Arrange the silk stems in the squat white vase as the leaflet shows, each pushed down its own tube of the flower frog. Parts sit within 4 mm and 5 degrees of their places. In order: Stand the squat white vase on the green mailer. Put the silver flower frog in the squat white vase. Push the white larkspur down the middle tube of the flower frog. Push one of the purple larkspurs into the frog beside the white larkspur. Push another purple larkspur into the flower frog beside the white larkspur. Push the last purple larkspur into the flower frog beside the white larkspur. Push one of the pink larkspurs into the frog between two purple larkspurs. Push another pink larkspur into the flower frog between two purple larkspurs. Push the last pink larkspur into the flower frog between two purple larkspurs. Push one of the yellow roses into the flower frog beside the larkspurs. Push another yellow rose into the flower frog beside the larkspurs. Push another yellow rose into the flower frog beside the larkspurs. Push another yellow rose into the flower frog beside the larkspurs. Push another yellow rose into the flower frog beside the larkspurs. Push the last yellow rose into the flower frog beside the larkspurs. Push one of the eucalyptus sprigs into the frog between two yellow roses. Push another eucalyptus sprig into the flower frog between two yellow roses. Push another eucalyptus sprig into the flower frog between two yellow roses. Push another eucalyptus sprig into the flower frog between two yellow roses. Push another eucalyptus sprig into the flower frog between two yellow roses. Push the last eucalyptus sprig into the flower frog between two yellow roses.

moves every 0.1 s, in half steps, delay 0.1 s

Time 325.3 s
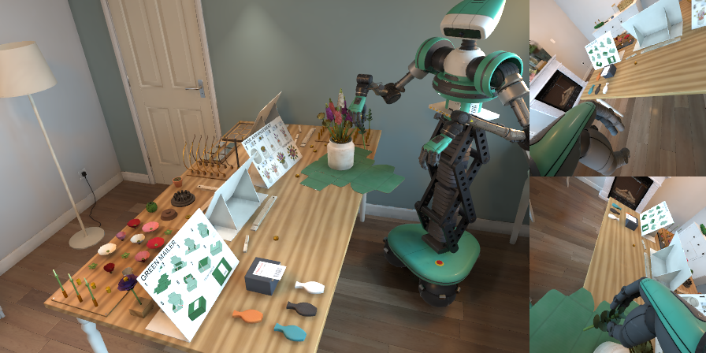C530 R598702724517597516432523430019t515530624i524563626m507564625r490543556l478542551e654688789 L649705610500600500595500532028t515475624i524432626m506431625r490460566l479461560e753684613

R402482481534518503500
R409488495534518503500
R418492506535518505500
R429500515535516505500
R440510525534514503500
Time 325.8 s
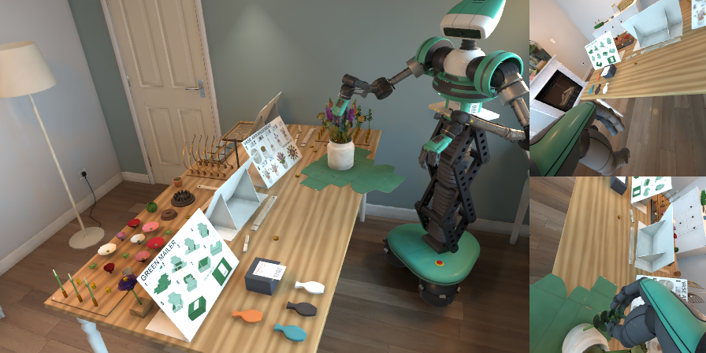C530 R575699724520588542421540453019t515530624i524563626m507564625r490543556l478542551e639672772 L649705610500600500595500532028t515475624i524432626m506431625r490460566l479461560e753684613

R458520531532512504500
R476526532526510504500
R492528529516506503500
R502526522508502501500
R505520518504500500500
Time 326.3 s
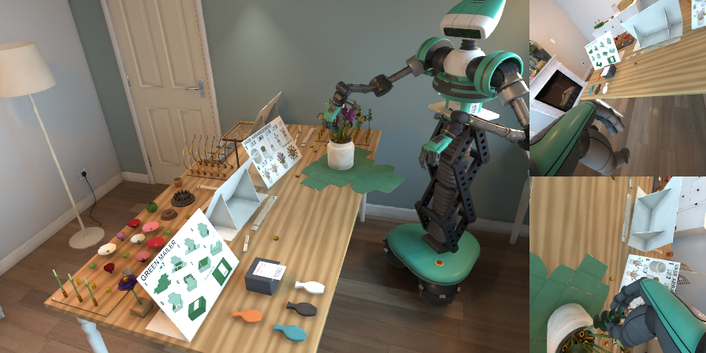C530 R569705731522579557417546468019t515530624i524563626m507564625r490543556l478542551e637669768 L649706609500600500595500532028t515475624i524432626m506431625r490460566l479461560e753684613

R503514514
hold
R502502502
R502500500
hold
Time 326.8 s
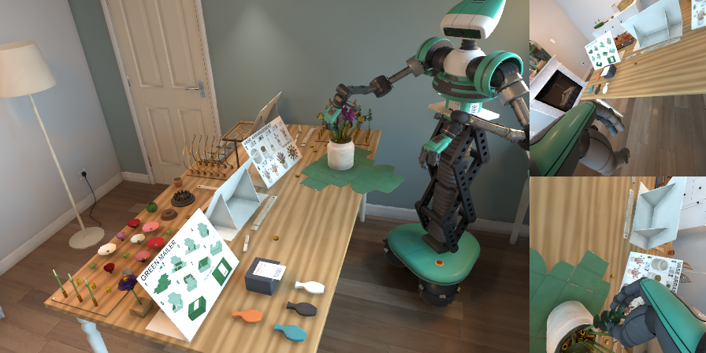C530 R570707733522578558418547468019t515530624i524563626m507564625r490543556l478542551e638671770 L649705610500600500595500532028t515475624i524432626m506431625r490460566l479461560e753684613

Rt503519494m499491497r500501500
R500502504
R501504508
R501506510
R501504510
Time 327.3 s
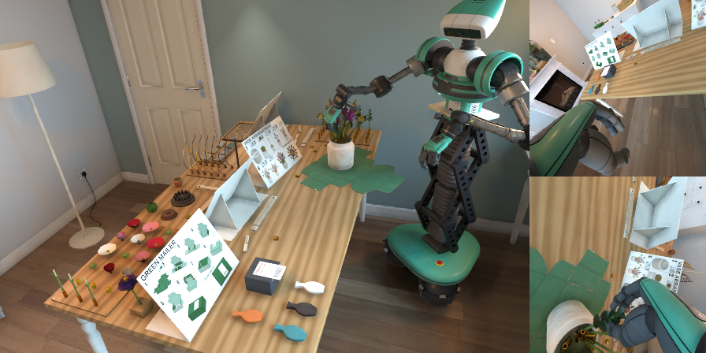C530 R570708735522578558418547468019t515530624i524563626m506564625r490543556l478542551e638671771 L649705610500600500595500532028t515475624i524432626m506431625r490460566l479461560e753684613

R501504510
R503506508
R502506506
R502506506
R502506506
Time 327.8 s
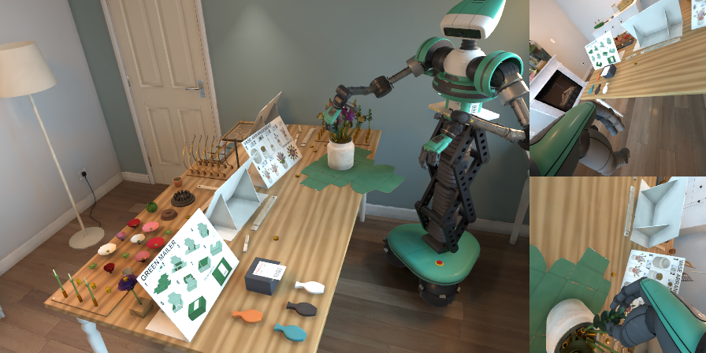C530 R571710737522578558418547468019t516530624i524563626m506564625r490543556l478542551e639672773 L649705610500600500595500532028t515475624i524432626m506431625r490460566l479461560e753684613

R502506506
R502506506
R502506506
R502506506
R502508506
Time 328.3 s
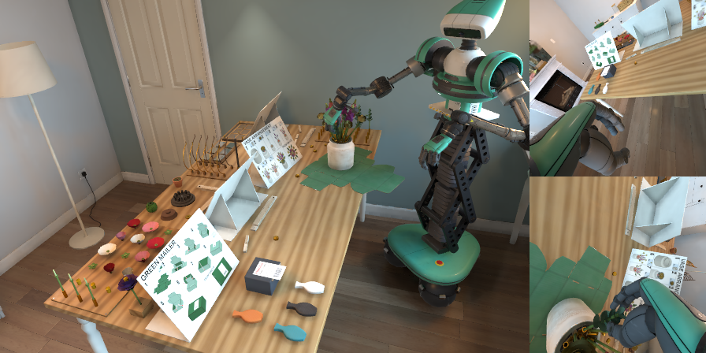C530 R571712738522578558418547468019t516530624i524563626m506564625r490543556l478542551e640673775 L649705610500600500595500532028t515475624i524432626m506431625r490460566l479461560e753684613

R502508506
R502508506t501519494m500492497
R502508506
R503508508
R503508508
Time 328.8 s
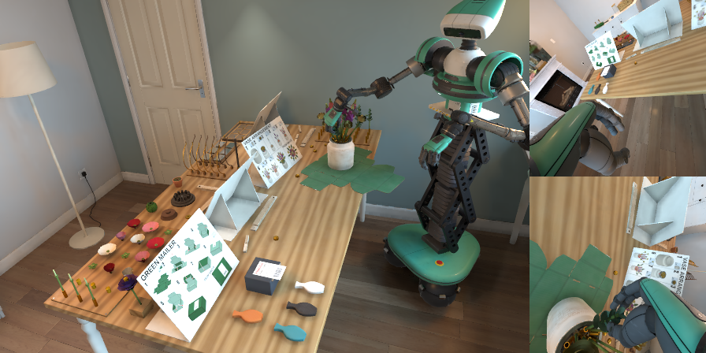C530 R572714740522578558418547468019t515530624i524563626m506564625r490543556l478542551e641674776 L649705610500600500595500532028t515475624i524432626m506431625r490460566l479461560e753684613

R504508506
R504508506
R503508508
R503508508
R502506506
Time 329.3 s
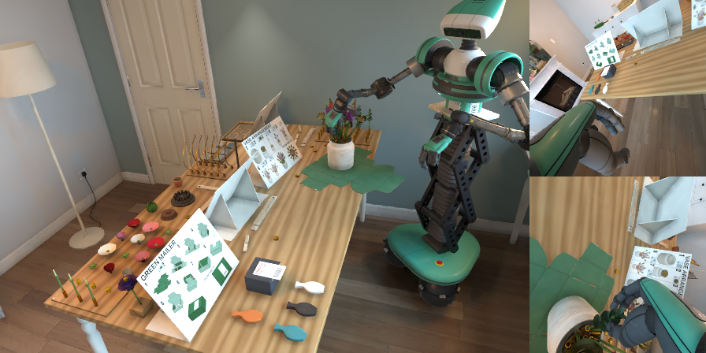C530 R572716742522578558418547468019t515530624i524563626m506564625r490543556l478542551e642676778 L649705610500600500595500532028t515475624i524432626m506431625r490460566l479461560e753684613

hold
R500502502
R500500500
hold
hold
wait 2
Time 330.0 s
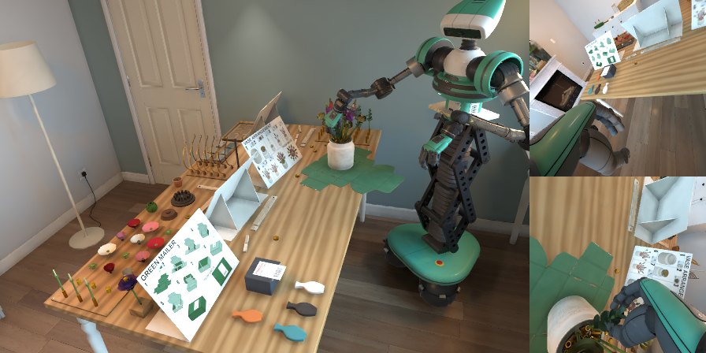C530 R573717742522578558418547468019t515530624i524563626m506564625r490543556l478542551e642676778 L649705610500600500595500532028t515475624i524432626m506431625r490460566l479461560e753684613

hold
Rt500509498i499495499m500496499
R500502502t500501500i500499500m500499500
Rt500499500i500501500m500501500
Rt500499500i500502500m500502500
Rt500498500i500502500m500503500
Rt500498500i500503500m500503500
Rt500493500i500508500m500507500r500498503l501498502
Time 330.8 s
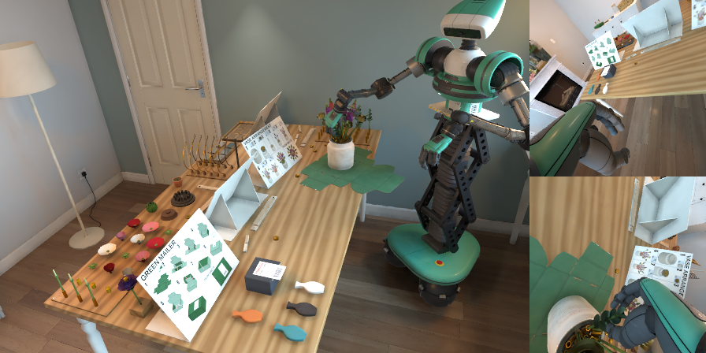C530 R573717742522578558418547468024t515527625i524566626m506567626r490543556l478542551e642676778 L649705610500600500595500532028t515475624i524432626m506431625r490460566l479461560e753684613

Ri500506500m500505500r500499503l500499503
Rt500496500r500498507l501498506
Rl500499504
R498490494r500500504
R495476482m501500500r500500502l500500502
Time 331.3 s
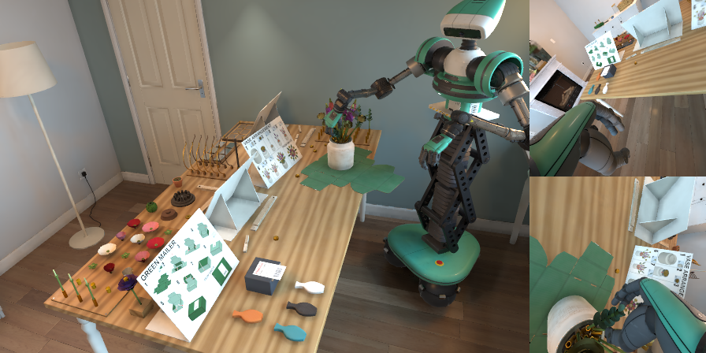C530 R573717742522578558418547468036t515521625i524572626m506572626r490541563l478540557e642676778 L649705610500600500595500532028t515475624i524432626m506431625r490460566l479461560e753684613

R490464471r500500502
R485454465
R486448467500504504500l501500501
R486448475497508508500r500499501
R486440495493514515500
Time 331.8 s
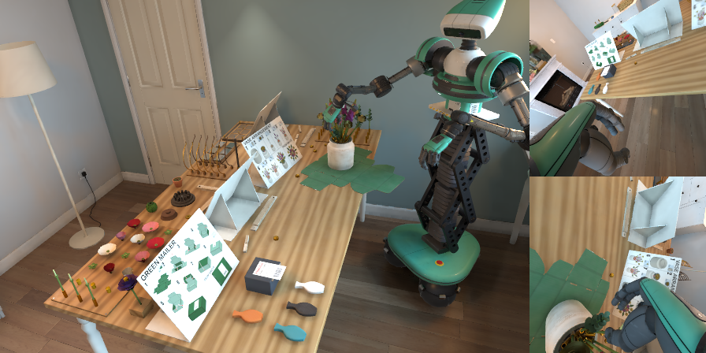C530 R569705734522579557415544470036t515521625i524572626m507572626r490541565l479540559e638670770 L649706609500600500595500532028t515475624i524432626m506431625r490460566l479461560e753684613

R481426519488518521500l500500501
R479422548484520525500t500497500i500503500m500503500
R481426572482520523500
R487434589482518521500
R489444599482516521500
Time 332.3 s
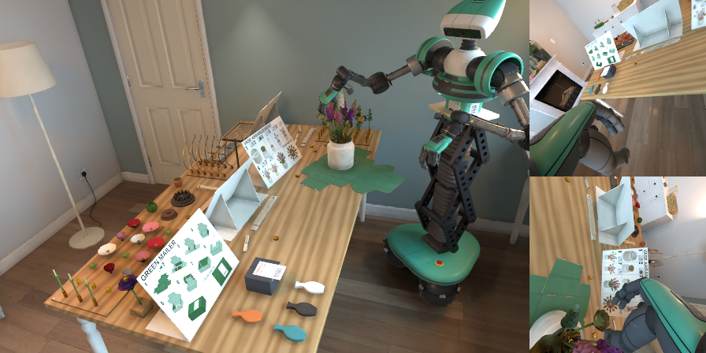C530 R564687744513590542405523480041t515519625i524575626m507575626r490540566l479539560e638668779 L649705610500600500595500532028t515475624i524432626m506431625r490460566l479461560e753684613

R492454603481518519500
R494462605483518515500
R496472609483518513500
R500482612483520513500e540502573
R506494612485522513500e546502573
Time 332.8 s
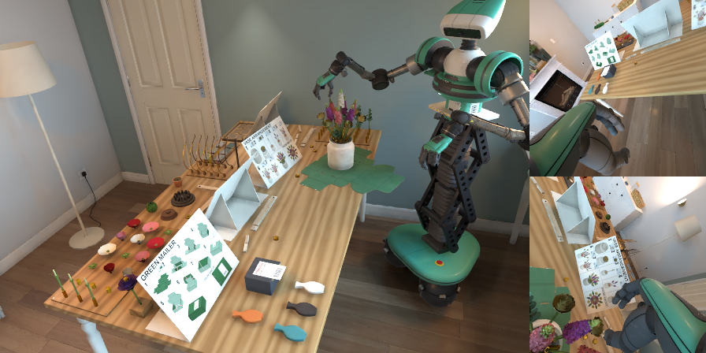C530 R562676775503597523400504496042t514518625i524575626m507575626r490540566l479539560e647670803 L649705610500600500595500532028t515475624i524432626m506431625r490460566l479461560e753684613

R510506612487522509500
R516522609486524507500
R524534605488526505500
R529544598490528503500
R535552592492528501500
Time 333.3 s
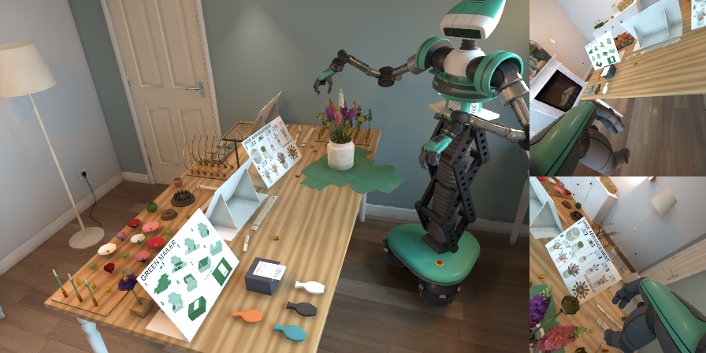C530 R565681801500599512401498516042t514518625i524575626m507575626r490540566l479539560e659672816 L649705610500600500595500532028t515475624i524432626m506431625r490460566l479461560e753684613

R542556585494528498500
R548560583498526498500
R552560578498524498500
R556560574498524496500
R562558572500524496500
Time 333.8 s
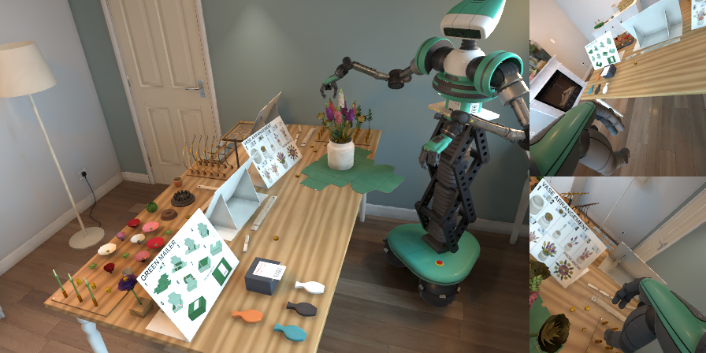C530 R579698825502600506409500541042t514518625i524575626m507575626r490540566l479539560e679681823 L649705610500600500595500532028t515475624i524432626m506431625r490460566l479461560e753684613

R565554571502522498500
R569550571500520498500
R573546569500518498500
R575544569502518500500
R577540570502518500500
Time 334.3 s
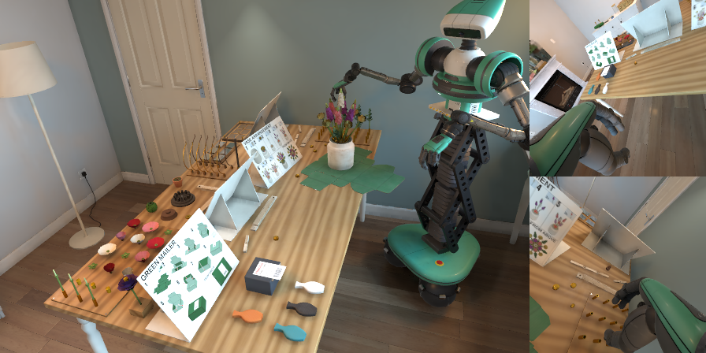C530 R597711845503600505418500557042t514518625i524575626m507575626r490540566l479539560e697688821 L649705610500600500595500532028t515475624i524432626m506431625r490460566l479461560e753684613

R579538568500518500500
R579536568500518500500
R579536568500516502500
R579536566500516504500
R579538562498518502500
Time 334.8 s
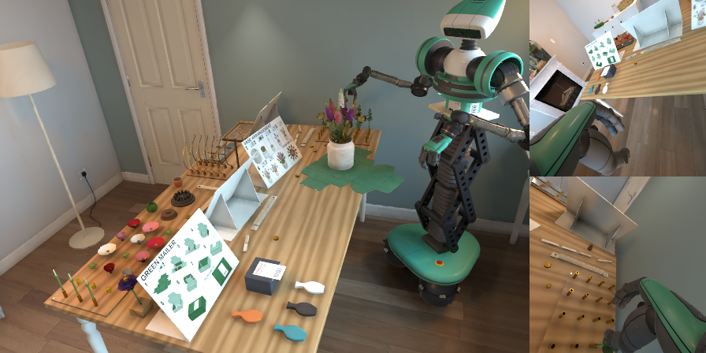C530 R616720862502600504427499568042t514518625i524575626m507575626r490540566l479539560e711692817 L649705610500600500595500532028t515475624i524432626m506431625r490460566l479461560e753684613

R573540559498520502500e541502483
R558540546498518504500
R536536527496514502500
R517524511496510500500
R504510504
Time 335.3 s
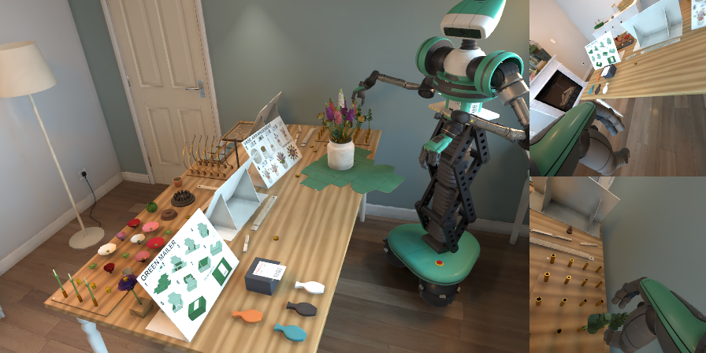C530 R631730874499600500439500579042t514518625i524575626m507575626r490540566l479539560e720693812 L649705610500600500595500532028t515475624i524432626m506431625r490460566l479461560e753684613

hold
hold
hold
R496512500
R494526502
R496540502
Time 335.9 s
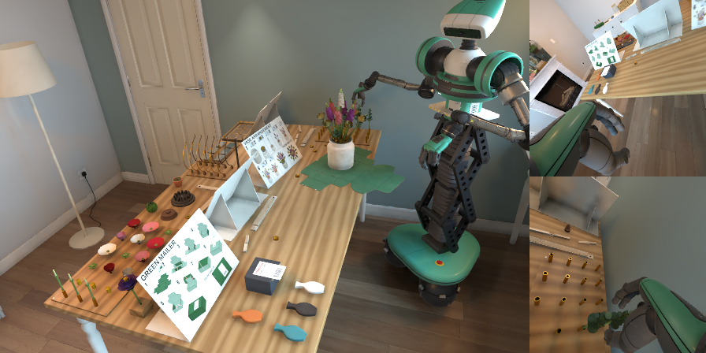C530 R631733875500600500439500580042t514518625i524575626m507575626r490540566l479539560e719694812 L649705610500600500595500532028t515475624i524432626m506431625r490460566l479461560e753684613

R496548498502500502500t501505500i500495500m500496500
R498542498t501507500i500493500m500494500
R500530500i500493500
R500516500500500500500t500505500i500493500m500494500
Rt500505500i500493500m500494500
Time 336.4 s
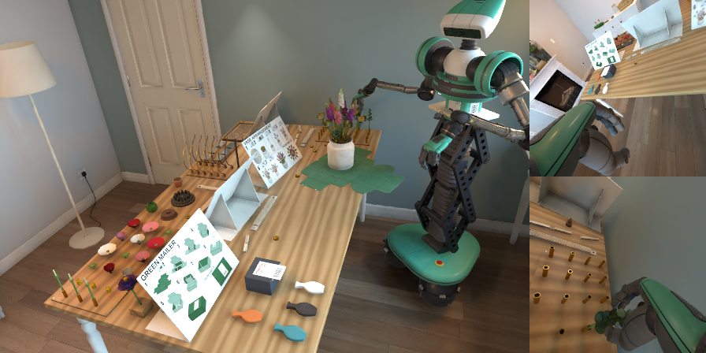C530 R630743875499600501440499580029t515525625i524568626m507570626r490540566l479539560e718696810 L649705610500600500595500532028t515475624i524432626m506431625r490460566l479461560e753684613

Rt500505500i500493500m500494500
Rt500501499i500497499m500494499
Rt500500499m500497499
Rt501509497i499494498m499497498r500500499l500500499
Rt501517496i498491498m499495498r500500497l500500497
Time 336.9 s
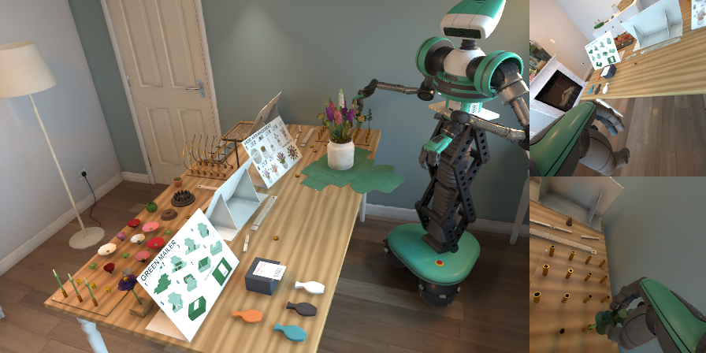C530 R630743875499600501440499580023t515525625i524563626m507563625r490540566l479539560e718696809 L649705610500600500595500532028t515475624i524432626m506431625r490460566l479461560e753684613

Rt501517496l501500497
R500496500r500500497
R500482500i499491497m500494498r500500497l501501498
R500466500t503515496l501500498
R500454500i498490497r500500497l500500498
